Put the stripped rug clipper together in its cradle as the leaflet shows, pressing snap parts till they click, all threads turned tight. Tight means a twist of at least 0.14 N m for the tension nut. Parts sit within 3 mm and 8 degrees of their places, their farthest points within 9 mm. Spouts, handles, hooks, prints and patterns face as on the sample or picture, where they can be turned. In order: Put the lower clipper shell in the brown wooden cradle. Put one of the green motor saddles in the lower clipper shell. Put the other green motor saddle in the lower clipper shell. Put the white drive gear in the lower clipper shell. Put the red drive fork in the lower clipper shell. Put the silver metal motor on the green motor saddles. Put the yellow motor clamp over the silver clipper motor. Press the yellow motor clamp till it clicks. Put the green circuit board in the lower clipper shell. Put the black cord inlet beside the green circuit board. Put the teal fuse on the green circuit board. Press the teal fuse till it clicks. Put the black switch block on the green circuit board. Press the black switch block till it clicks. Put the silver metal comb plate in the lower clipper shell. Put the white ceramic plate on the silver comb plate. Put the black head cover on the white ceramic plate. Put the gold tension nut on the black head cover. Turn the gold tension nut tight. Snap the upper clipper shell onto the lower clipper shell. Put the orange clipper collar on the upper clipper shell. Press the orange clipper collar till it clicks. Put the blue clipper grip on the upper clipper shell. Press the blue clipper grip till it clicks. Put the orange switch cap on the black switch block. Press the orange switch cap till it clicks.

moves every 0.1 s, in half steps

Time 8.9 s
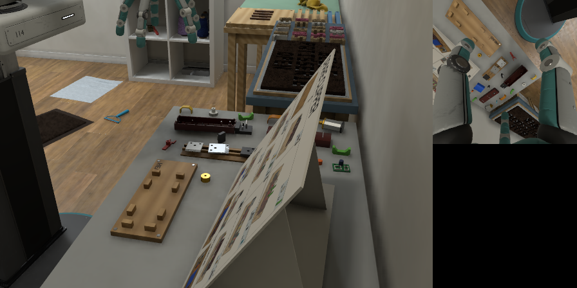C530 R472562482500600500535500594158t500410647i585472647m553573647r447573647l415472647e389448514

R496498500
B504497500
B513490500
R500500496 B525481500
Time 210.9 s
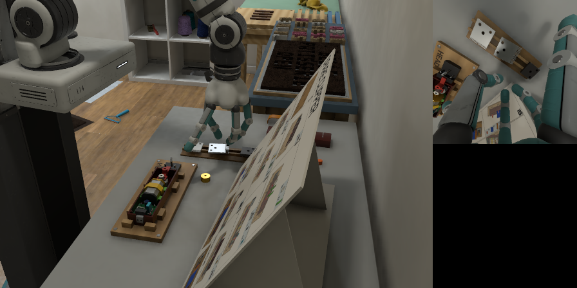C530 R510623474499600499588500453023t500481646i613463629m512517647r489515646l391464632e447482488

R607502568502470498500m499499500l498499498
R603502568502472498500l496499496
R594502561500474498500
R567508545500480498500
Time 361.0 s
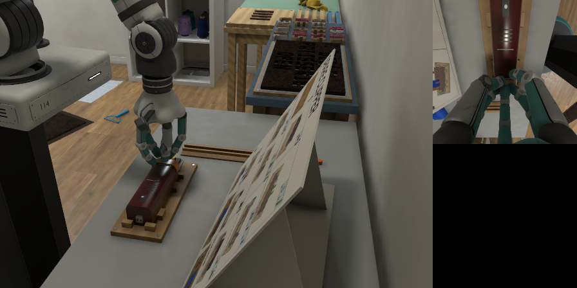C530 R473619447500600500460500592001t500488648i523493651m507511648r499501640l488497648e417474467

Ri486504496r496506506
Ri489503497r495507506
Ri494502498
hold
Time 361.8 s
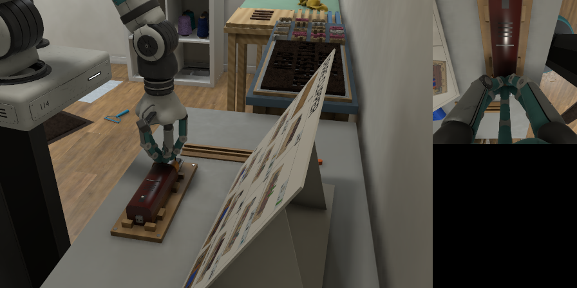C530 R473622449500600500460500592007t500489647i512496648m508511648r495507646l488496648e419474467

R500520506
R498518500
R496522500i497500499m497497499l504501498
R496526500i496500499m497496499l504501498
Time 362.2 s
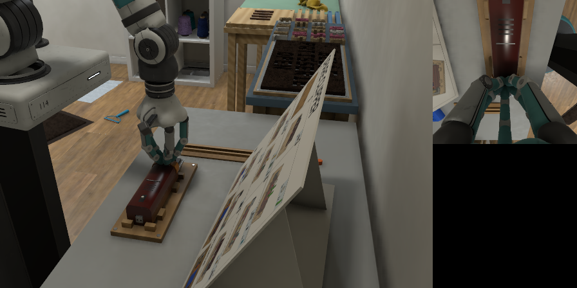C530 R473623450500600500460500592006t500489647i511497647m507509647r494509647l489496647e421475466

R496530500i495500498m496495499l506502498
Rt500502500i494500498m495494498l507502498
Rt500502499i494501498m495494498l508503497
R498532498t500503499i493501497m494494497l509504496
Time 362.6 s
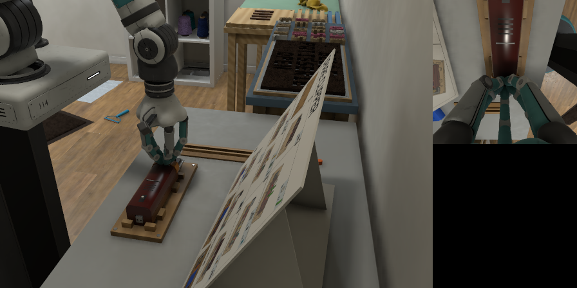C530 R473623450500600500460500592006t500489647i510496647m506508647r493509647l490496647e421475466

hold
Rt500501499i500502499m500500499l500501499
Rl500500499
R498528500t500502499i499503499m500500498
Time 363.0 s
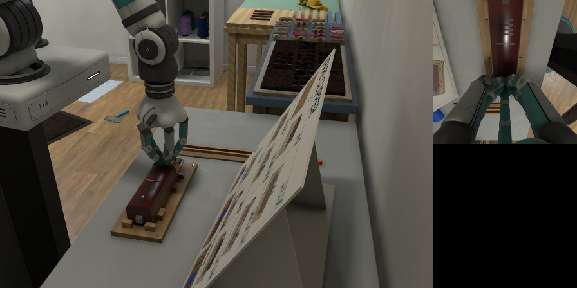C530 R473623450500600500460500592007t500490646i510497646m506509646r493511648l490498646e421475466

R498514500l500498500
R498496500m500497500l500498501
R498482500t500501501i498502500
R498472500t500501500i498500500m499498500l501500500
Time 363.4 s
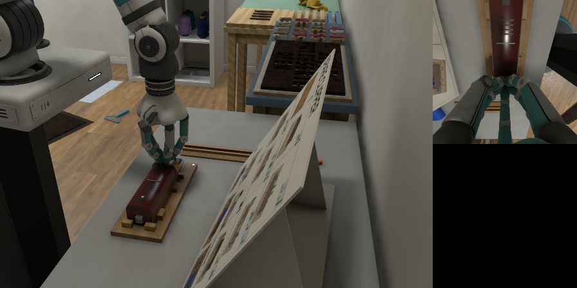C530 R473621450500600500460500592008t500489648i511497648m507510647r493510648l489497648e419475467

R496478500
Rt500501499i498500499
hold
hold
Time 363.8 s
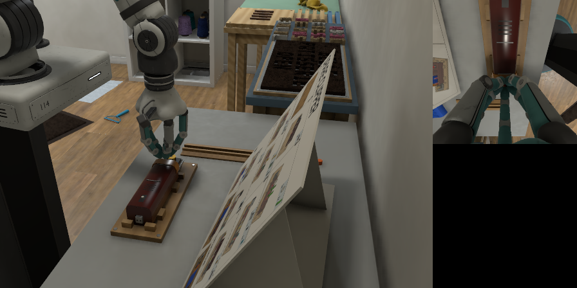C530 R473619450500600500460500592008t500489647i511497648m507510647r493510648l489497648e417474468

Rt500488498i509497501m506507500r495508500l491497500
hold
Rt500487498i521493507m506507500r494508500l479493507
Rt500481501i521493506m505508500r494507500l479493506
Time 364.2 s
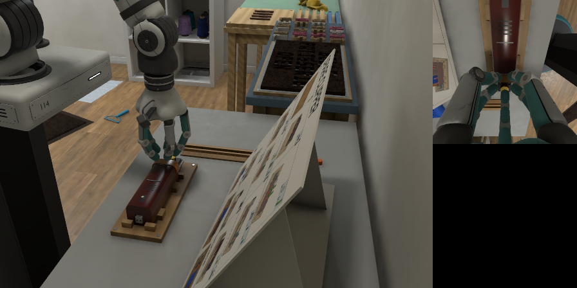C530 R473619450500600500460500592028t500476645i525492652m512516647r488518647l474492651e417474468

Rt500478501i521493505m505508499r494507499l479493505
Rt500481501i522493503m505508499r495507499l478493503
Rt500489500i522493501m506508499r494508499l478493501
Ri521493499m508510500r493510500l478493500
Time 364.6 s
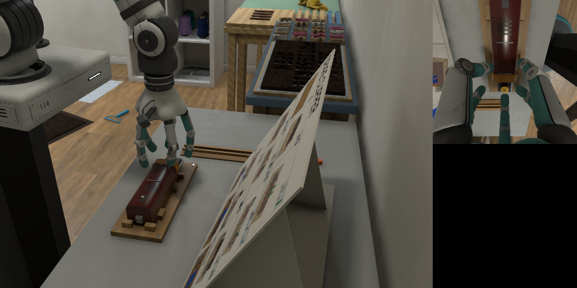C530 R473619450500600500460500592057t500454647i551483656m518526646r481526646l448484655e417474468

Ri518494498m508511501r492511500l478493498
Ri517494497m508511501r492511500l478493496
Ri517494496r495507500l480493495
Ri515495495l482494494
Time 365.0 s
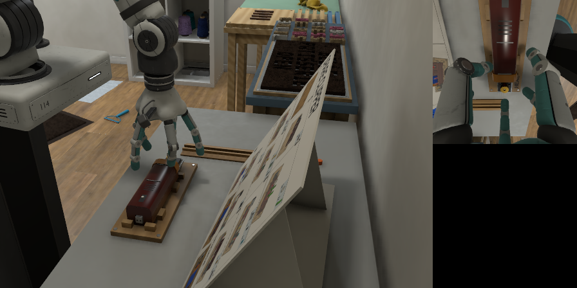C530 R473619450500600500460500592076t500453647i572476652m527537647r473537646l423475651e417474468

R500500502i514496495l484494493
R509500517500512500500i514496494l487495493
R519498538500526500500i511496495l487496493
R533498565500542500500l486496491
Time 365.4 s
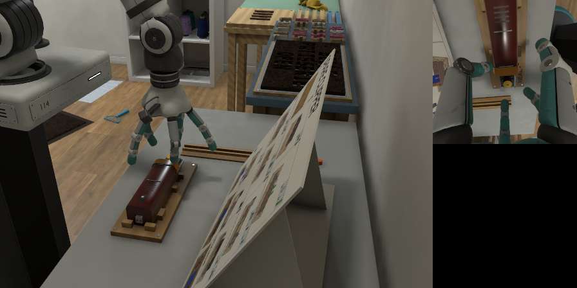C530 R476619456500600500473500596077t500453646i587472646m527538647r473537646l406469643e418474469

R544498587500556498500l487496491
R551500600500564498500l488496491
R554500606502570500500l488496490
R558498607502572500500
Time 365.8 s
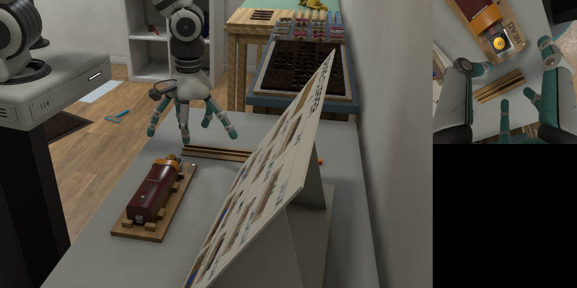C530 R488619478499600499521501598078t500453647i589471645m528538647r473537646l391465632e424476476

R563498601502574498500
R576498588502574498500
R589498573502574500500
R604500554502574500500
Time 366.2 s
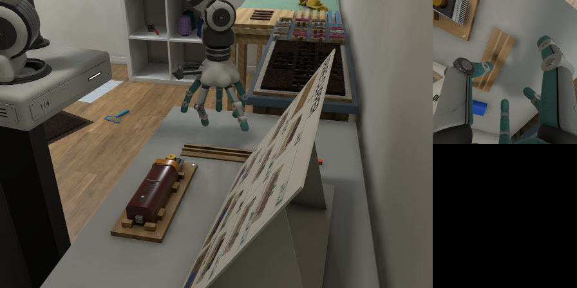C530 R506619496499600499569501572078t500453647i589471645m528538647r473537646l388464629e435482483

R614500537500572498500
R617498523500568498500
R617498517500566498500
R620498511502566498500
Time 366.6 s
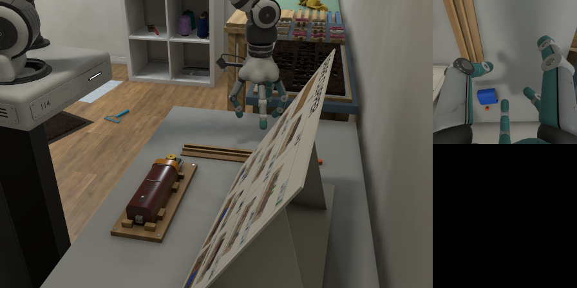C530 R531619501499600499596501529078t500453647i589471645m528538647r473537646l388464629e450493487

R616502503502564498500
R600510471500558498500
R577518436500546498500
R539524407500526498500
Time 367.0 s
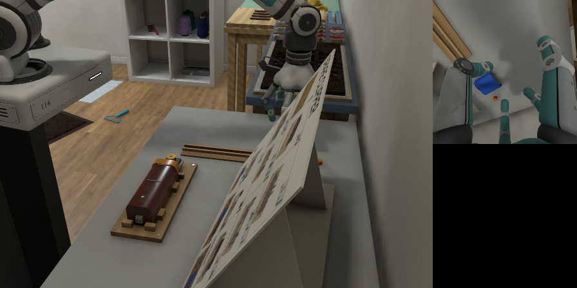C530 R552623493499600500599501490078t500453647i589471645m528538647r473538646l388464629e463508485

R507526400
R494526423
R493524455500500498500
R495514482
